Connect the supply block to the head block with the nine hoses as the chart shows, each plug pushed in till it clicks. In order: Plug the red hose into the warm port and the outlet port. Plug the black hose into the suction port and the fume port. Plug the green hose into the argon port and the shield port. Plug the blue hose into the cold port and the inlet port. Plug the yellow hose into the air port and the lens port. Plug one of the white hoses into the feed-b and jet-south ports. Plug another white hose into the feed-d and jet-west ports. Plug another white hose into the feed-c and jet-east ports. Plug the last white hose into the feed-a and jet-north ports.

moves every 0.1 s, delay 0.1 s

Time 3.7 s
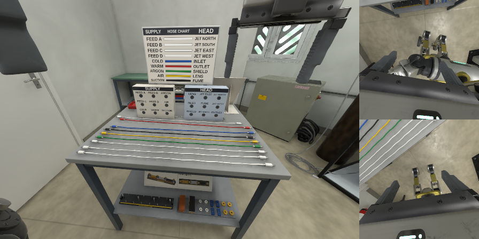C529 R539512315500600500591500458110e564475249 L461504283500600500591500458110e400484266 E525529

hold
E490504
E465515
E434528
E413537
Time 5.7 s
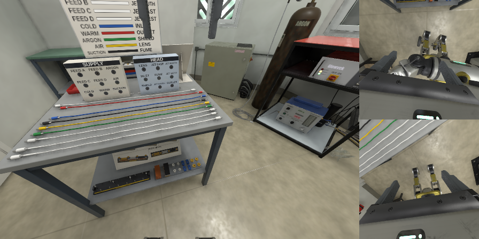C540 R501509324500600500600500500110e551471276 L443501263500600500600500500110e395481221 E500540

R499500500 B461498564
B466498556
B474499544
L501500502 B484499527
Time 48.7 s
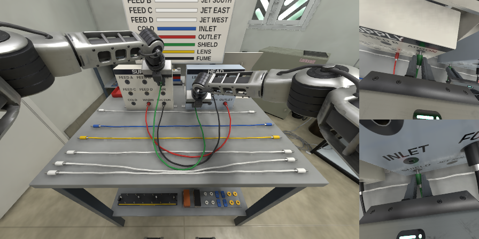C540 R521593392500582557600500501013e569530310 L479562392500582557600500501013e431517308 E500540

R500500513 L500499514503500500500
R500500512 L500500512
hold
hold
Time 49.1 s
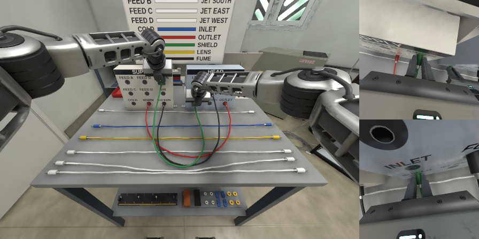C539 R521593395500583556600499500013e566531311 L479562395499583556600501501013e434518309 E500540

R500500503501500500500 L500500504501500500500
R500500498500500500500 L500500498
R500500497 L500500497500500500500
hold
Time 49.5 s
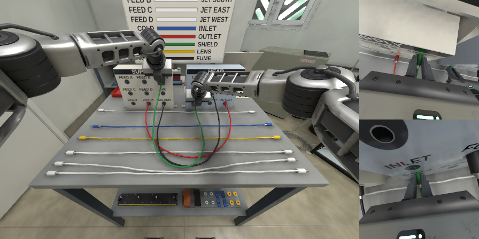C540 R521593394500582557600499500013e567530309 L479562394499582557600501501013e433517307 E500540

hold
R500500498499500500512 L500500498500500500511
hold
L499499499
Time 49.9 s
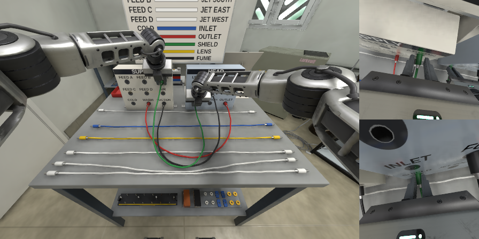C540 R521593394500583556600500501025e567530310 L479562393499583556600501501024e433517307 E500540

hold
hold
hold
R500492491 L499495493
R500485481500501500500 L496490485500499500500
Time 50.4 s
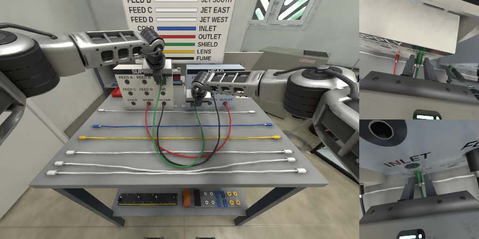C540 R521592393500583556600500501025e568530310 L479562393499583556600501501024e432517307 E500540

R501477474501507500500 L487485477500494500500
R502474471500513500500 L478484473500488500500
R503475474500514500500 L469487474500483500500e478482487
R503479480500512500503 L465491476500481500504
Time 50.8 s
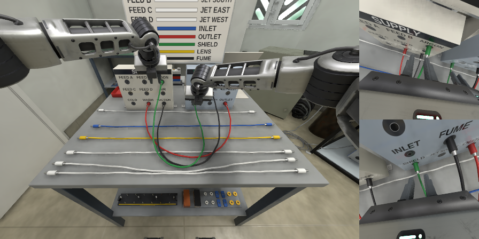C540 R522582382507582556599500489025e573522308 L472556383492582556599501513024e425512304 E500540

R505484486500510500500 L462495480499480500500
R508487489499508500500 L460498482499480500500
R513490490499508500500 L458500484500480500500
R518491490500509500500 L458500486500481500500
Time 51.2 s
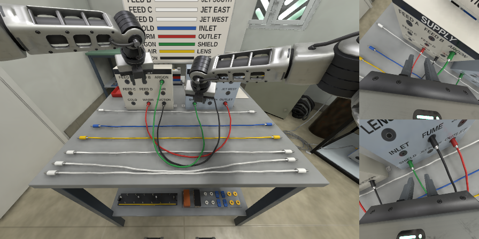C540 R525576376514582555597500475028e575517306 L456553375477582552591500541028e416507299 E500540

R525493491500512500500 L458502487500481500500
R532494492500514500500e514491493 L459504487500481500500
R540496492500516500500 L460507488500481500500
R545497491500518499500 L463509489500482500500
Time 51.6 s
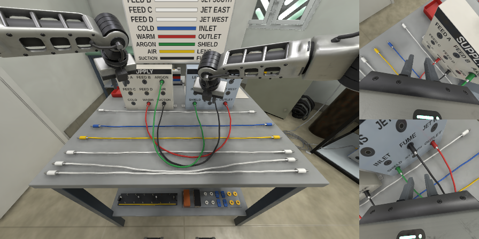C540 R536573372524582552591500458028e580514303 L438555369464582544577500564028e408507294 E500540

R548499492500519499500 L468510490499484501500
R547500493500519500500 L472511492499486501500
R548501494500519500500 L474513493500487500500
R548502494500520500500 L475515493500488500500
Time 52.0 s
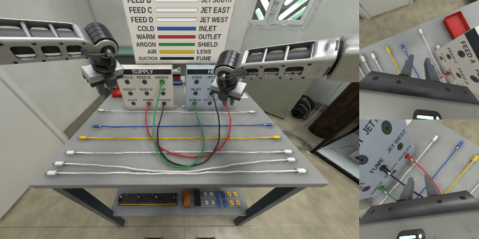C540 R557573369537582543575500434028e589513300 L424559365454582534560501580028e403509292 E500540

R548504494500520500500 L477518494500487500500
R548506494499519500500 L478520495500486500500
R547508495499519499500 L479524496500486500500
R546510495500519499500 L479527496500485500500e501509504
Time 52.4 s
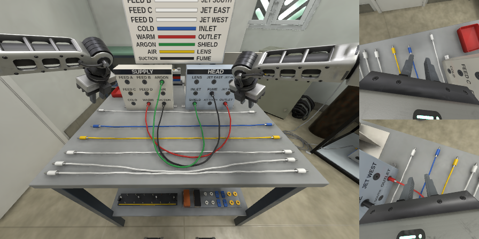C540 R577574366548582530553500415028e596515296 L414567363449582524543500590028e400513292 E500540

R546514495500519500500 L480530497500485500500
R546517496500519500500 L482530497500485501500
R543522497500520500500e502510501 L483533497500484501500
R538525497500519499500 L484534497501483500500
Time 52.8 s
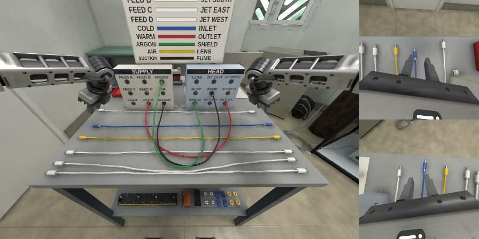C540 R597581364555582515527500404028e600519294 L406580361444582512521501598028e401518294 E500540

R530527498501516499500 L486531498501485500500
R522526498501513500500 L489527499500488500500
R514522499500509500500 L494520499500493500500
R507516500500505500500 L497514499500497500500
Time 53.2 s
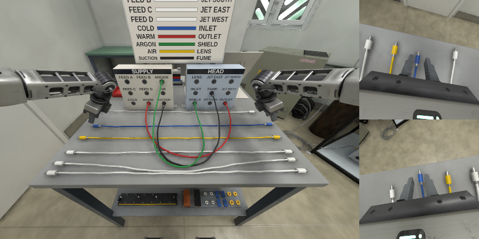C540 R609592363557582503505500400028e599525296 L400593360443582500501500600028e403525297 E500540

R502509500 L498507500
hold
R500500500
hold
R500501500 L500500500
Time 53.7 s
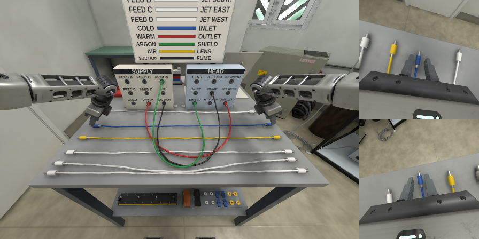C540 R610595363557582501502500400028e598527297 L400595360442582500499500600028e404527298 E500540

R500507500 L499507500500499500500
R500513500 L499514500
R500515500 L500516500
R500513500 L500513500
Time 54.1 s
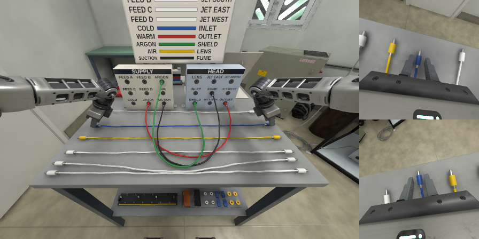C540 R610599363557582501502500400028e598529297 L400599360443582499498500600028e405529298 E500540

R500508500 L500507500
R500503500500501500500
R500500500
hold
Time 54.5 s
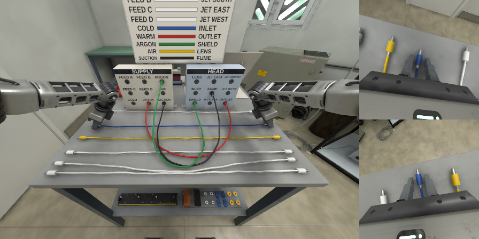C540 R610601363557582501501500400028e597531298 L400602360442582499498500600028e405530299 E500540

hold
R500500500500500500472 L500500500500500500472
hold
hold
hold
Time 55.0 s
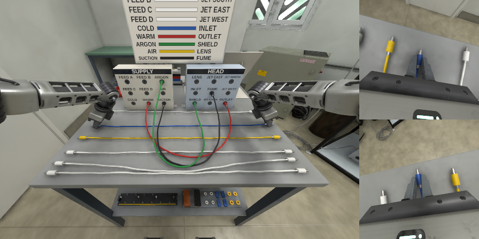C540 R610601363557582501501500400013e597531298 L400602360443582499499500600013e405530299 E500540

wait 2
R500491497 L500490497
R500481493 L500479491
R500475482 L500472476
R500476470 L500473460
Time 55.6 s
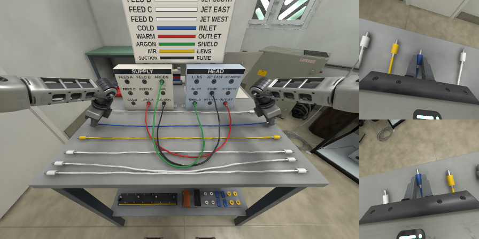C540 R610596361557582501501500400013e599528297 L400596357443582499499500600013e403528297 E500540

R500480462 L500480450
R501486459 L500488446
R501493456 L499495445e473495468
R501496453 L499497445e475498467
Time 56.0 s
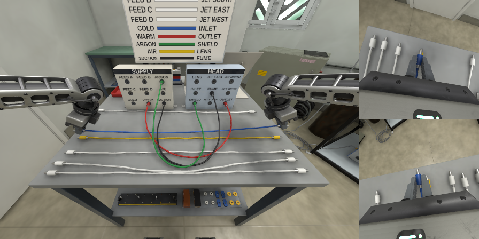C540 R610589345557582502502501400013e610522286 L400589337443582500499499600013e390522285 E500540

R502497449 L500497446e477502467
R502497446 L500496449e480506469
R501496444 L499493454e483505470
R501494446 L499490461e486505473
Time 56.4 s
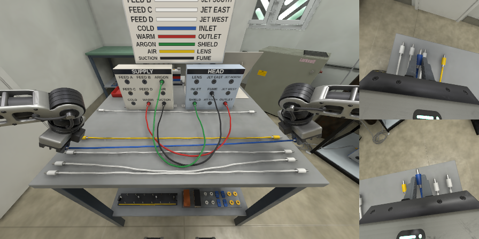C540 R610588324557582502502501400013e621523271 L401587315443582500499500600013e380523271 E500540

R500487456 L501484482499501500500e494499486
R499482470 L503480506500504500500
R498484489499500499500 L504484524499510500500
R496487505499499499500 L504490533500516501500
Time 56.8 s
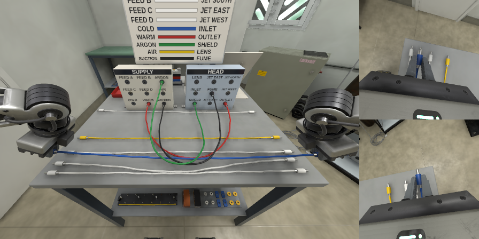C540 R609582308557582501502501400013e627526256 L401580310443582502503500600013e377523264 E500540

R494489516499496500500 L505494537500519500500
R493491520500492500500 L505495538500519500500
R492492523500490500500 L506496537500519500500
R491492527500489500500 L508496537501520500500e508492510
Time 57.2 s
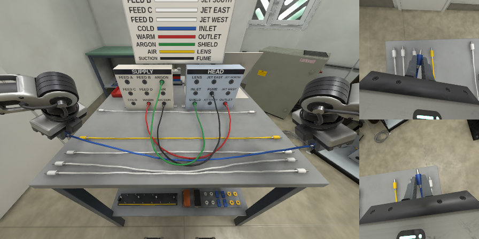C540 R607578314557582505510500400013e626523260 L404577326445582517530501595013e380520269 E500540

R489492531500487500500 L511496537501520500500e507492509
R487492532501486500500e489486517 L512495536501519500500
R484492533501485500500e488487518 L514496535500519500500
R480492532500485500500 L515496534500520500500
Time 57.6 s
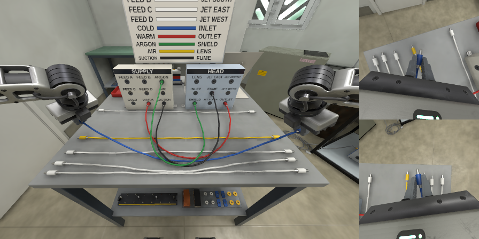C540 R601574327555582516528500404013e622519267 L408575342452582532556500583013e383517274 E500540

R477494532500485501500 L517497533500520500500
R474494532500484501500 L519498532500519499500
R469494533500482500500 L521499532500519499500
R465494533501481500500 L521500530501519500500
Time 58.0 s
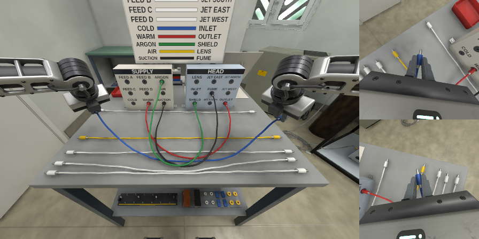C540 R591571341550582528550499413013e616515276 L416574356463582544577500564013e387516279 E500540

R462495532501481500500 L522503527501518500500
R460496530500481500500 L522504524500517500500
R458497528500481500500e478493520 L522505522500516500500
R458498527500481501500e479495518 L521506519500515499500
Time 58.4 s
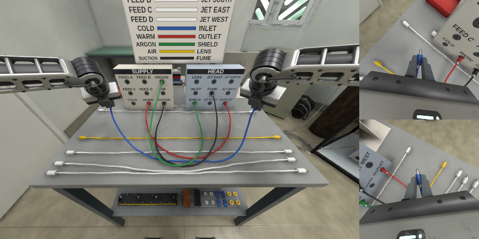C540 R575569355540582541572499430013e608512285 L425576367476582552591501542013e391517285 E500540

R457499526501480501500e479498517 L518508516500513499500
R456501525500480501500 L515508515501511500500
R455502523500481500500 L513508513501510500500
R455501522501481500500 L510508511500509500500
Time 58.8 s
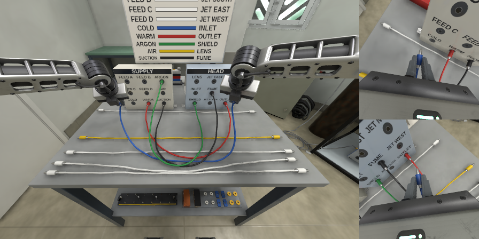C540 R556569366527582550589500454013e598511293 L433579374486582556597500524013e395518289 E500540

R455503521501481500500 L507510509500508500500
R455504521500481501500 L505511509500508500500
R455506522500481501500 L503512510500508500500
R457507523500481500500 L502514511500509500500
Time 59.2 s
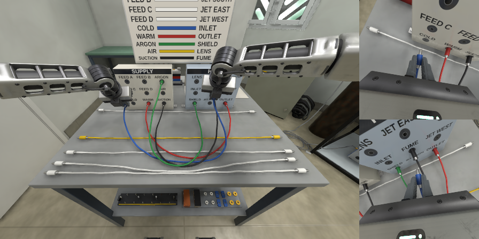C540 R537570375511582556598500480013e588513300 L436583378493582557599500512013e397521291 E500540

R464510524500485500500 L502516513500508500500
R473512523501490500500 L502517515500507500500
R484511518501494501500 L502515515
R493509513 L500512512
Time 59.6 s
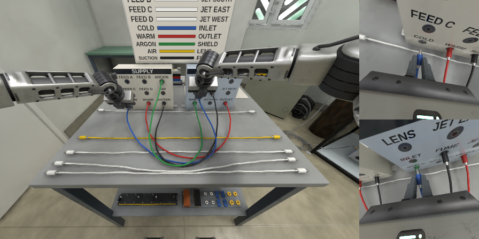C540 R522575385500582557600499500013e577518306 L436590384499582557600500501013e399525294 E500540

R499505507500500500500 L500506507
hold
hold
hold
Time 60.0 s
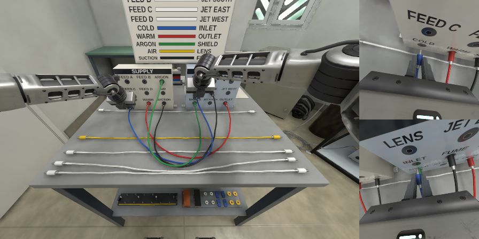C540 R521577387500582557600500501013e574520307 L436592387499582557600500501013e401527296 E500540

hold
hold
hold
L499500499
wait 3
R500500503 L501500503
